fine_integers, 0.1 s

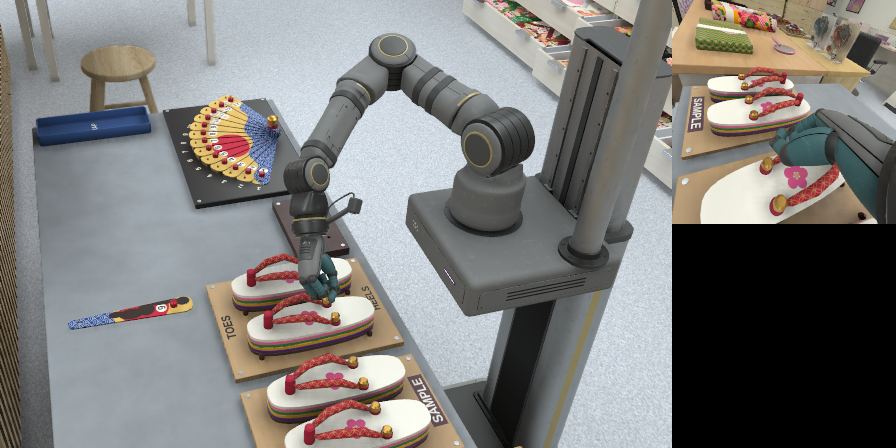R 397 105 91, -39 27 -88, 69 72 -9, 0, tips 29 54 85, 17 35 54, 5 34 54. Base. Camera 733 1031 984, -27 -75 -60, -95 31 5
39660,10473,9070,-10211,-24455,-1402,0,2934,5433,8518,1684,3522,5371,493,3381,5405,0,0,0

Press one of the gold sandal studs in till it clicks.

36426,10798,7643,-8874,-24853,-1058,0,2836,5489,8525,1685,3522,5368,500,3404,5457,-5,-7,0
